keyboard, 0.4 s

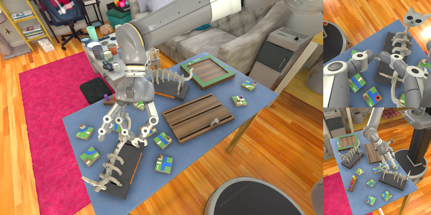R -96 423 246, -4 77 -64, -100 -3 2, 9, tips 0 -18 175, 30 101 173, 0 14 177, -30 102 173. Camera 638, -3 77 63, 100 4 0

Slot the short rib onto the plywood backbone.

> a69 f3 s10 e13 x9 thumb 0 1 -1 index 0 -4 3 middle 0 -1 -1 ring 0 -4 1
